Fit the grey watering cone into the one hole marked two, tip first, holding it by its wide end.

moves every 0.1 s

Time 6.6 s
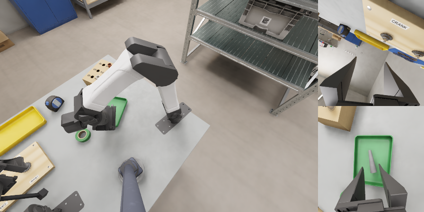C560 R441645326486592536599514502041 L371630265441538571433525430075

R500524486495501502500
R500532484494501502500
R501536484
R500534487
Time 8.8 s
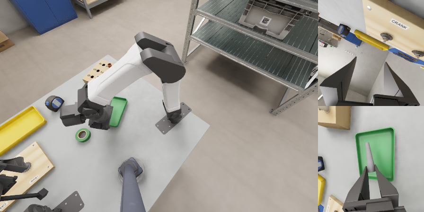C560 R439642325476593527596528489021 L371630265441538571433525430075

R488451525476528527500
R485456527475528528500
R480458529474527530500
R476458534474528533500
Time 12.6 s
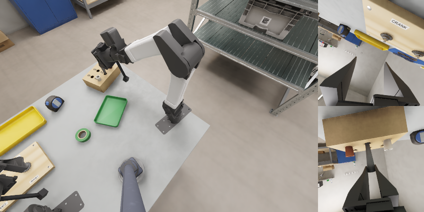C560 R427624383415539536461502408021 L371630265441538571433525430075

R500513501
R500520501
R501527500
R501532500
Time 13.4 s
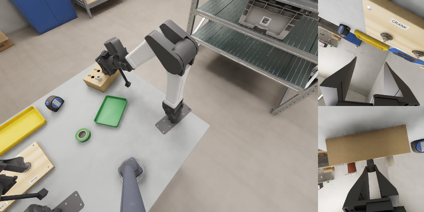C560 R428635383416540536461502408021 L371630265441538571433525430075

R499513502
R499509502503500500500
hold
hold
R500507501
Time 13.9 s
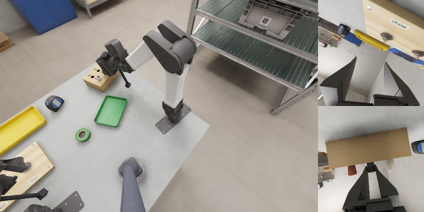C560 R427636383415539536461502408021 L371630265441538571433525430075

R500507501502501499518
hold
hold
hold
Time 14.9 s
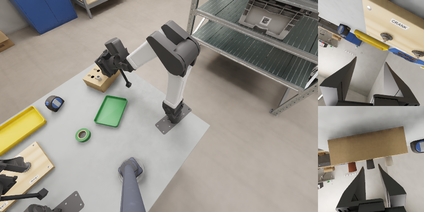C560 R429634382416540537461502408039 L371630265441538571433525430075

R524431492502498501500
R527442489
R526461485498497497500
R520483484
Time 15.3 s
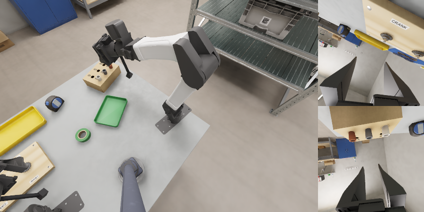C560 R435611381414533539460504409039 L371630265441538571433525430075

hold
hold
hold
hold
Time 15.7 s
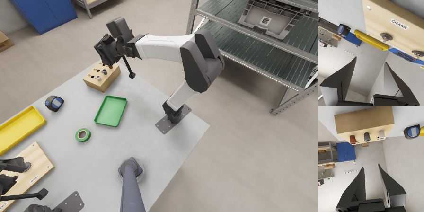C560 R438612378416539537461502408039 L371630265441538571433525430075

hold
hold
hold
hold
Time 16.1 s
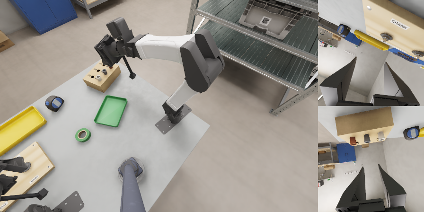C560 R438613378416540536461502408039 L371630265441538571433525430075

hold
hold
hold
hold
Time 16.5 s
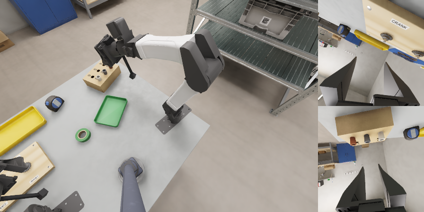C560 R438613378416540536461502408039 L371630265441538571433525430075

done
